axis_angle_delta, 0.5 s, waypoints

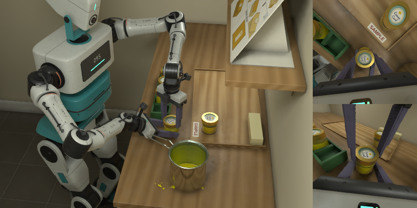R 453 80 21, 50 70 -51, 81 -58 0, 67. L 452 78 74, 0 0 -100, 96 -27 0, 71. Base. Camera 1087 -1220 1290, -38 69 -61, 88 47 -1

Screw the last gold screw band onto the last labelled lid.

right position: 0.0 0.1 0.0; rotation: 0.54 -0.38 0.75 0.2; gripper: 5.4
left position: 0.0 -0.1 0.0; rotation: -0.01 0.00 -1.00 60.2; gripper: 6.1
base: 0.0 0.0 0.0
